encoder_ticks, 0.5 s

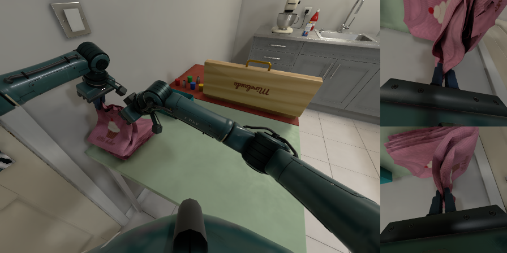R joints 63 -6 -63 75 -131 56 6, 525 229 982, 36 70 -62, -89 46 0, 7. L joints 88 43 -83 79 62 -99 -84, 582 347 987, 19 38 -90, -90 44 0, 7. Torso joints 381. Base. Head 0 43. Camera 112 0 1314, 73 0 -68, 0 -100 0
2768,1980,1332,2896,563,2691,2120,7,3045,2539,1105,2950,2755,924,1097,7,381,0,0,2048,2047,2538

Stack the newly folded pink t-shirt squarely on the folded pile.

2762,1984,1331,2876,573,2672,2096,6,3048,2516,1080,2913,2761,948,1094,5,382,0,0,2048,2047,2538
